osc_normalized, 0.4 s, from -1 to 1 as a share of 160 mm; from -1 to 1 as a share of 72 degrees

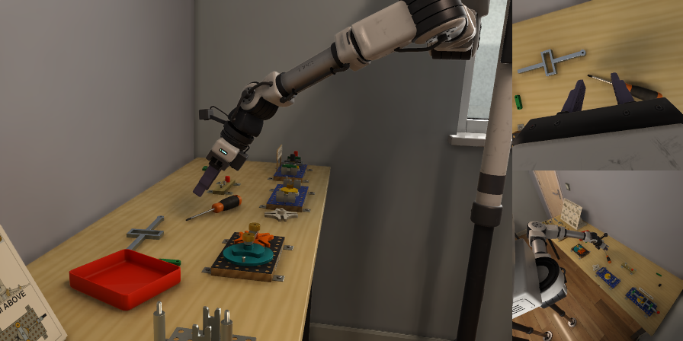R 671 391 75, 50 18 -85, 32 -95 -1, 48. Base. Camera 108 1233 350, 45 -87 -23, -89 -46 3

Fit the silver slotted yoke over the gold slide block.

[0.211, 0.553, -0.068, 0.000, -0.008, 0.015, 0.13, 0.000, 0.000, 0.000]
